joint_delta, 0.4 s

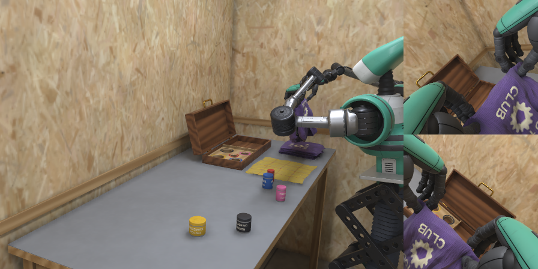R joints 106 73 -76 120 93 -58 22, 494 -171 306, 13 22 -97, 85 48 22, 2, tips 18 45 121, 21 63 126, 4 60 126, -13 54 122, -27 56 109. L joints 89 25 -59 117 50 -92 65, 478 -44 303, 17 -19 -97, -94 25 -22, 2, tips 18 -44 122, 19 -62 126, 5 -60 126, -12 -53 122, -28 -54 109. Torso joints 226. Base. Camera -492 1742 690, 64 -73 -26, -75 -66 2

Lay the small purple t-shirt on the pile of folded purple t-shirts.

R476552519444601493338498t501523488i499479492m501490495r500500500l500500500 L538394452430460470565498t502475487i500522492m500511495r500500500 B500500500
